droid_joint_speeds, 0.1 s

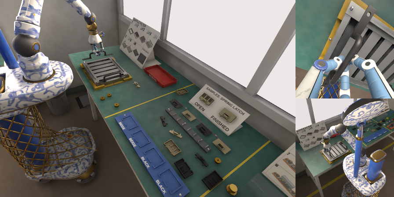R joints -47 32 -23 112 15 37 105, 452 199 97, 6 -3 -100, 1 -100 3, 0, tips 0 -7 147, 6 4 146, -5 3 147. Torso joints 592. Base. Camera 147 -963 677, 42 63 -66, 85 -52 6

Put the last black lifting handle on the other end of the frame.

[-0.26, 0.15, -0.03, -0.13, -0.05, -0.07, 0.27, 1.00, 0.000, 0.000, 0.000, 0.000, 0.000, 0.000, 0.000, 0.000, 0.000, 0.000, 0.000, 0.000, 0.00]
